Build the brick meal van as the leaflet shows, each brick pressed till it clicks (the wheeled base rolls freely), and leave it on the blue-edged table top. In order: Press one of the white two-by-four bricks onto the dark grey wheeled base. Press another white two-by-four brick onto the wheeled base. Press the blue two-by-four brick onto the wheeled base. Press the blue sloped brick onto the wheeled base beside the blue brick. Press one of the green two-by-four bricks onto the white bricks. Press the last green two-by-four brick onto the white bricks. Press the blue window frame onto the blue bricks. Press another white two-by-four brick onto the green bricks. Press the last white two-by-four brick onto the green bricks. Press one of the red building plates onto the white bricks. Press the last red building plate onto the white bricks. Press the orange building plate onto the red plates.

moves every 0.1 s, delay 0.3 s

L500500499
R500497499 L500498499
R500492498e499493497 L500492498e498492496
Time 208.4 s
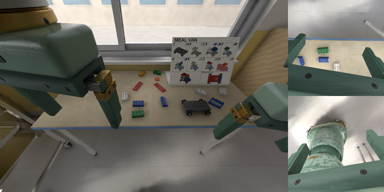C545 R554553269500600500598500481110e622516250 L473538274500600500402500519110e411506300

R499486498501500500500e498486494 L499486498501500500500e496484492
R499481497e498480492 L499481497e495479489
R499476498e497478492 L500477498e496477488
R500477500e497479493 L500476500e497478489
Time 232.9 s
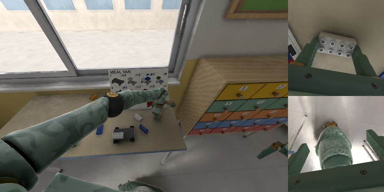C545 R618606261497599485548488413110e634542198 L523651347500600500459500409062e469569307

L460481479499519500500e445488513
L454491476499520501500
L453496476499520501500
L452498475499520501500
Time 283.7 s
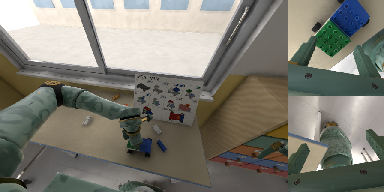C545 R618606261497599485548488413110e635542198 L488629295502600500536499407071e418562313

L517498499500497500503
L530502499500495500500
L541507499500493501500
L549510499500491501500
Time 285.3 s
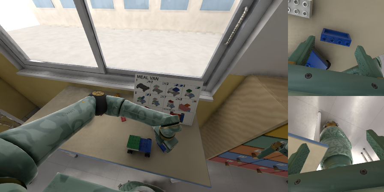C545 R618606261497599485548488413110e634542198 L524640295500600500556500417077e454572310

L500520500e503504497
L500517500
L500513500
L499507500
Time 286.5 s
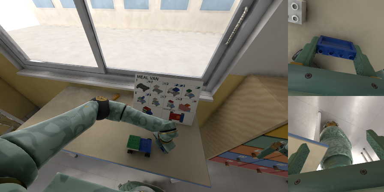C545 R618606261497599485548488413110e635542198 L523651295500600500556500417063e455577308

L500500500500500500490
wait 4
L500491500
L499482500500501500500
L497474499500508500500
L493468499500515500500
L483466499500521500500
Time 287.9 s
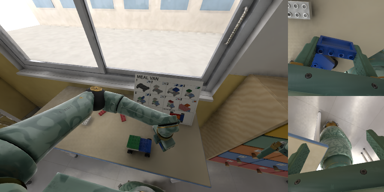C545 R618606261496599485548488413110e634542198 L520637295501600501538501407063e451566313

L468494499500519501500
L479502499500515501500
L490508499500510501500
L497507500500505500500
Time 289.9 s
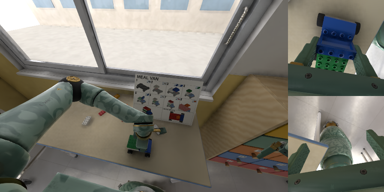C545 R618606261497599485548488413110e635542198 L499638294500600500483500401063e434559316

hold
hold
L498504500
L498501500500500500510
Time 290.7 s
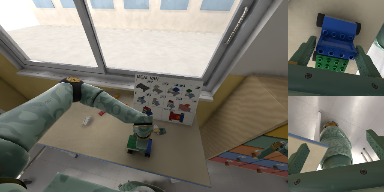C546 R618606261497599484548488413110e635542198 L498639294500600500483500401073e434560316

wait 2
L500491500
L500482501500499500500
L504474505500493500500
L509471510500487500503
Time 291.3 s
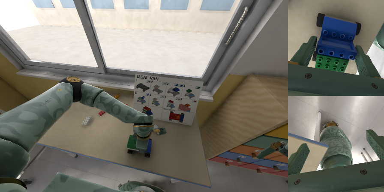C545 R618606261497599485548488413110e635542198 L498639294500600500483500401071e434560316

L518479521500483500500
L525491532500480501500
L529498537500479500500
L530504536500479500503
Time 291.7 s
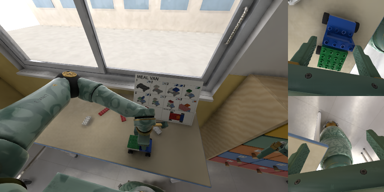C545 R618606261497599485548488413110e635542198 L500629297501600500494500400074e434554317

L526515532500479500500
L522526527501479499500
L514532518501481499500
L506533509501484500500
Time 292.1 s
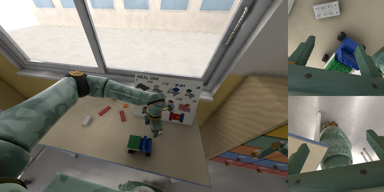C545 R618606261497599485548488413110e635542198 L512627312500600499524500403077e442555317

L502527503501488500500
L501519501501492499500
L500509500
hold
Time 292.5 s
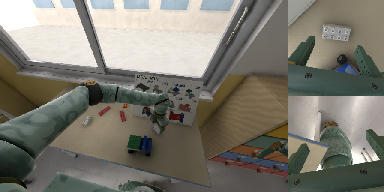C545 R618606261497599485548488413110e634542198 L519640320499600499550500414077e450564314

hold
L500508500
L500516500
L500519500
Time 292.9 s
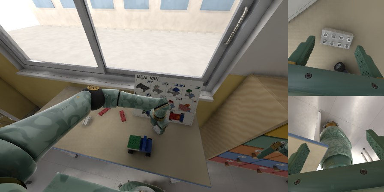C545 R618606261497599485548488413110e635542198 L519645320500600500556500417077e450568313

L500516500
L501509499
hold
hold
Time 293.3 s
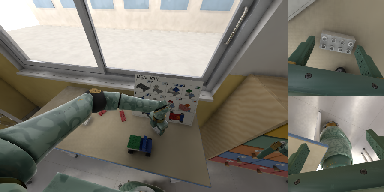C545 R618606261497599485548488413110e634542198 L519650320500600500556500417077e451571312

L499499500500499500478
hold
hold
hold
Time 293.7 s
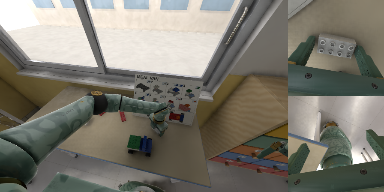C545 R618606261497599485548488413110e634542198 L519653320500600500556500417077e452572311

hold
L500500500500500500492
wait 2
L500490500500500500490
L500479500
L500471499500501500500
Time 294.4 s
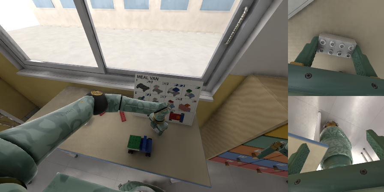C545 R618606261497599485548488413110e635542198 L519653320500600500557500418063e452572311

L499468499500504501500e495484507
L498469498500515501500
L497472497500526500500
L494475495500531500500
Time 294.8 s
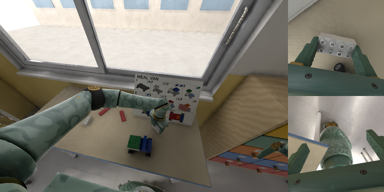C545 R618606261497599485548488413110e635542198 L519643320500600500556500417062e451568313

L491477493500531500500
L487480490500531501500
L484484487499531501500
L482489485499531501500
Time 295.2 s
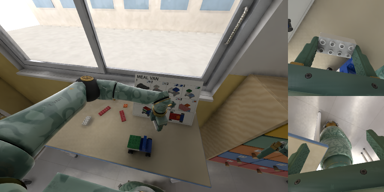C545 R618606261497599485548488413110e634542198 L517631319500600501521501402062e448559316

L480493484500532500500
L479496483500532500500
L479498483500532501500
L479499483500531501500
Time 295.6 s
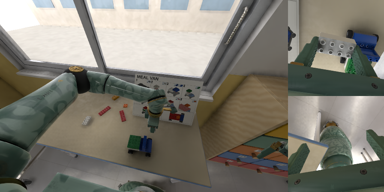C545 R618606261496599485548488413110e635542198 L510625313500600500474500404062e442551318

L479498484500531500500
L479498483499531500500
L478499483499532501500
L479499483500532501500
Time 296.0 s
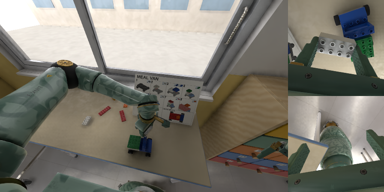C545 R618606261496599485548488413110e634542198 L501624306500600501432501427062e435545319

L479499483500531501500
L479500484500531501500
L480501485500531500500
L486506489500527500500
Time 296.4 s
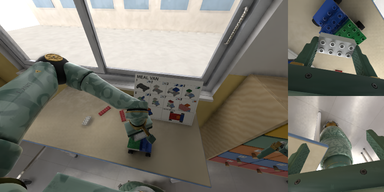C545 R618606261496599485548488413110e635542198 L492624298500600500405500467062e429541318

L492511494500521501500
L497508497500512501500
L499503499500504500500
hold
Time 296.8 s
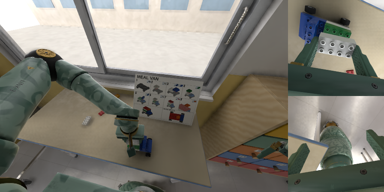C545 R618606261497599485548488413110e635542198 L485626293500600500401500510062e426537318

hold
hold
L502505501499498501500
L503511502499497501500
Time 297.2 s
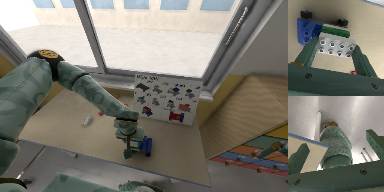C545 R618606261497599485548488413110e635542198 L484627293500600500401500517062e427537318

L502513501
L500512500
L499508499
L500505499
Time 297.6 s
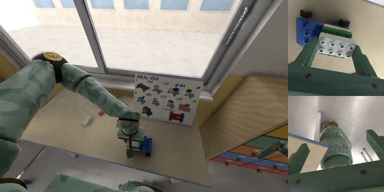C545 R618606261497599485548488413110e634542198 L485631293499600499401499515062e428539318

L500504500
L500505500
L499510500
L499514500
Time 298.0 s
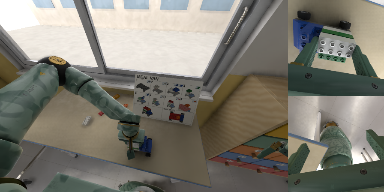C545 R618606261497599485548488413110e635542198 L485634293499600499401499514062e429542318

hold
hold
hold
L498506501
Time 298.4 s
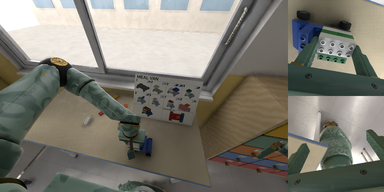C545 R618606261497599485548488413110e634542199 L486635293499600499401499514062e429543319

L498501501499500500510
L499500500500500500509
L500500500500500500500
hold
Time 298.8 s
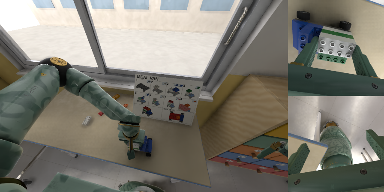C545 R618606261497599485548488413110e635542198 L485635293499600499401499514062e429543318

hold
hold
L499490500500499500500
L497481501500497500500
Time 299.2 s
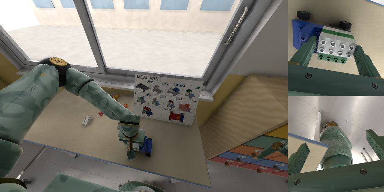C545 R618606261497599485548488413110e634542198 L485635293499600499401499514071e429543318

L485480507500491500500
L471487513500484500500
L459495519500479500500
L454502523500477500503
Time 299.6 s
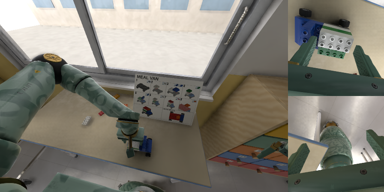C545 R618606261497599485548488413110e634542198 L484630294499600499401499511071e427540318

L452505524500477501500
L451505523500477501500
L451505523501477500500e451510466
L452505524501478500500e457511465
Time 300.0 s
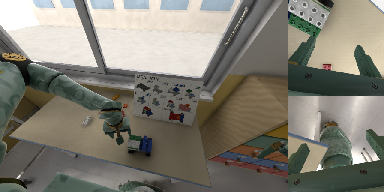C545 R618606261496599485548488413110e635542198 L467628302500600499402500479074e407537312

L451505524500477501500e465507467
L452504524500477501500e470507468
L451505523501477501500
L452505523501477500503
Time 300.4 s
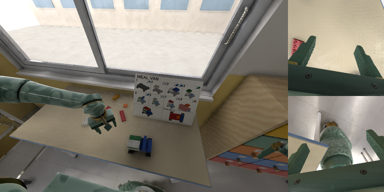C545 R618606261497599485548488413110e635542198 L446631312500600499415500447074e386540298

L451505524501477500500
L452505524500478501500
L452504524500477501500
L453506523501477500500
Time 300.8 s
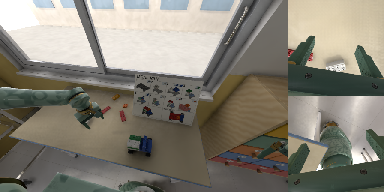C545 R618606261497599485548488413110e635542198 L424633322501600499439500421077e375543285

L461514519501479500500
L470521515501482500500
L484522508501487501500
L495518503501491501500
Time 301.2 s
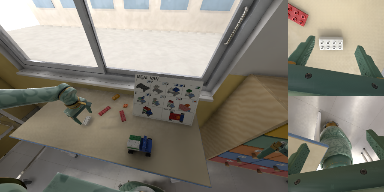C545 R618606261497599485548488413110e635542198 L404636332501600500469500405077e372544279

L500510500500495500500
hold
hold
hold
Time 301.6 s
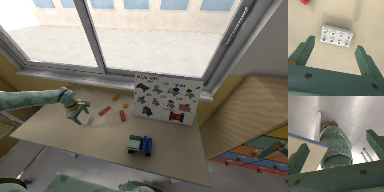C545 R618606261497599485548488413110e635542198 L397644335500600500487500401077e374547282

L500500500
L501504500
L503512500501501500500
L504517500
L502517500
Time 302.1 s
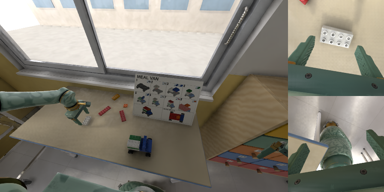C545 R618606261497599485548488413110e635542198 L397645335500600500487500401077e374547282

L500512500
L500505499
hold
hold
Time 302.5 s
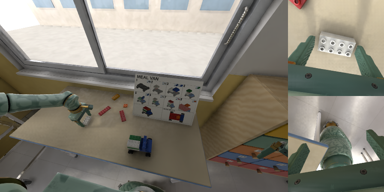C545 R618606261497599485548488413110e635542198 L398652335500600500486500401077e376550285

L500500500500501500478
hold
hold
hold
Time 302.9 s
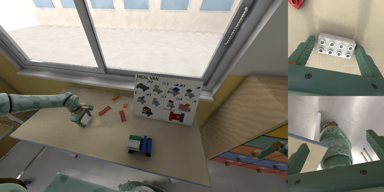C545 R618606261497599485548488413110e635542198 L399652335500600500486500401072e376550285

L500499500500500500492
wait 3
L500490500500500500490e498493499
L501479499500498500500
L506468496500491500500
L513463493499484500500
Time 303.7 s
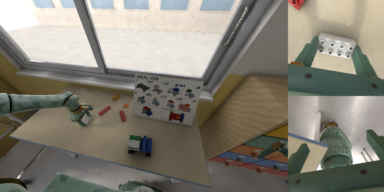C545 R618606261497599485548488413110e635542198 L399652335500600500485500401063e376550285

L527468488499479500500
L540478484499478500500
L548486481499477500500
L550491480500477499500
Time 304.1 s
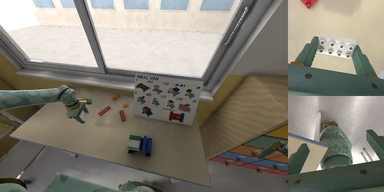C545 R618606261497599485548488413110e635542198 L403638334500600501502501400062e373545281

L549494479500477499500
L550493480499477499500e515500521
L550493479499477500500
L549493480500478500500
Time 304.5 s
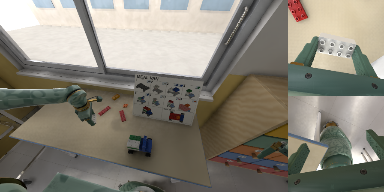C545 R618606261497599485548488413110e635542198 L423632326500600501536501407062e374544283

L550494479500477499500
L550493480500477499500
L549493480499477499500
L549493480499477499500e536509527
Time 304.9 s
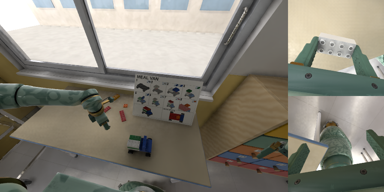C545 R618606261497599484548488413110e635542198 L445630317499600501565501424062e382546293

L550493479500477499500
L549493480500477500500
L545494481500479500500
L538496484500482499500
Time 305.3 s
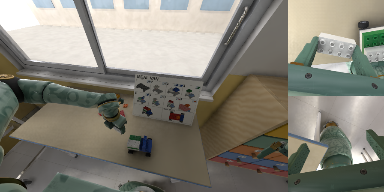C545 R618606261497599484548488413110e635542198 L467627309500600500587500451062e396550304

L525503489500486499500
L512510495500491499500
L504508498500495499500
L501503500
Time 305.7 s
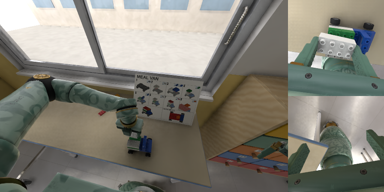C545 R618606261497599485548488413110e634542198 L485625301500600501598501479062e414555313

L500500500500500500500
hold
hold
L498505500500500501500
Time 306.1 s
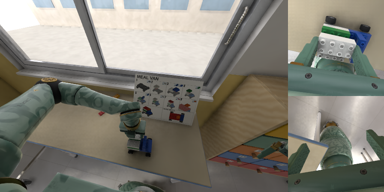C545 R618606261497599485548488413110e635542198 L487628301500600501599500486062e417559313

L497511500500500502500
L498512499
L499511499
L500508499
L500505500
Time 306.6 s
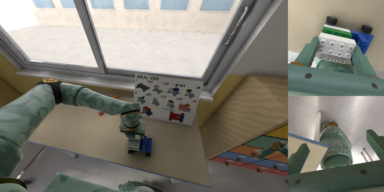C545 R618606261497599485548488413110e635542198 L486630301499600500599501486062e418560313

L500504500
L500505500
L500509500
L499514500
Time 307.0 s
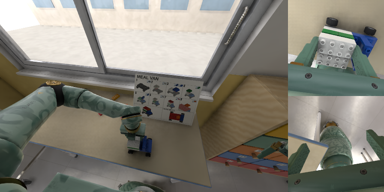C545 R618606261497599485548488413110e635542198 L486634300498600500599502485062e418562312

hold
L498511500
hold
hold
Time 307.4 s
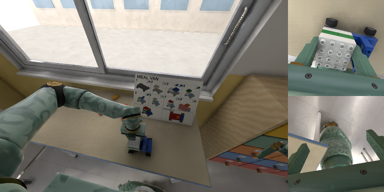C545 R618606261497599485548488413110e634542198 L487635301499600501599502485063e418563313

hold
L498506500
L498501500500500500510
L498500500500500500509
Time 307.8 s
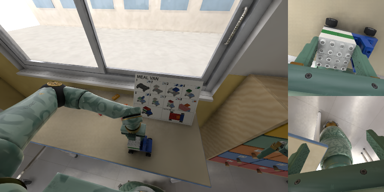C545 R618606261497599485548488413110e634542198 L487635301499600501599501485062e418563313

hold
hold
hold
hold
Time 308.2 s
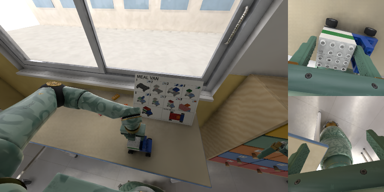C546 R618606260497599484548488413110e635542198 L486635300499600501599501485071e418562312

L500490500
L498480501500498500504
L488480511500493500500
L475487522500488500505
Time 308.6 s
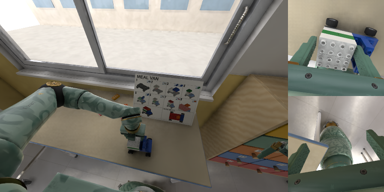C545 R618606260497599485548488413110e635542198 L486634300498600501599502485071e418562312

L466496530499485500500
L462502535500484500505
L461505537500483500500
L460506536500483500505
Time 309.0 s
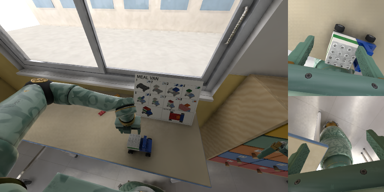C545 R618606261496599485548488413110e634542198 L479627307499600500600501498081e411558311

L460506536501483500500
L460505536501483500504e481494487
L460505537500483500500
L460505537500483500505
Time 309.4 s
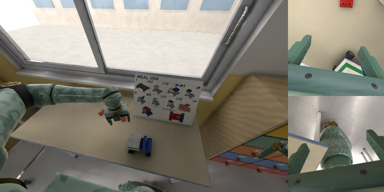C545 R618606261496599485548488413110e634542198 L462630323499600499597501524091e397556304

L460505536501484500500
L460505537501483500505
L460506537501483500500
L462508535501484500504
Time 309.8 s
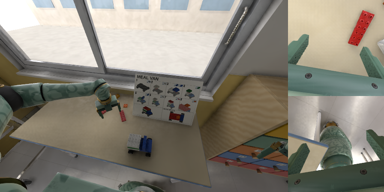C545 R618606261497599485548488413110e635542198 L444632339499600499588501548100e390555299

L469516529501485500500
L477524521501486500500
L488524512501490500500
L496520504500493500500
